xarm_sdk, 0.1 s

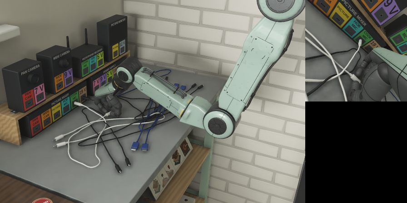R 641 -53 -1, -3 -20 -98, 98 -21 1, 4, tips 22 40 129, 24 74 130, 8 52 89, -14 49 79. Base. Camera -47 1004 707, 39 -80 -46, -90 -45 2
arm.set_servo_cartesian([640.8, -52.9, -1.2, 179.5, 11.9, 78.1])
arm.set_gripper_position(29)
arm.move_thumb(22.1, 39.8, 128.5)
arm.move_index(23.9, 73.5, 129.7)
arm.move_middle(8.1, 52.1, 89.0)
arm.move_ring(-13.7, 48.7, 79.4)
base.move(0.0, 0.0, 0.0)

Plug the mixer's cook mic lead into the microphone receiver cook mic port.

arm.set_servo_cartesian([639.4, -53.0, -4.3, 179.9, 12.0, 78.2])
arm.set_gripper_position(10)
arm.move_thumb(22.1, 40.8, 128.5)
arm.move_index(23.9, 69.5, 130.7)
arm.move_middle(8.1, 52.1, 89.1)
arm.move_ring(-13.7, 48.5, 78.7)
base.move(-0.1, 0.0, 0.0)
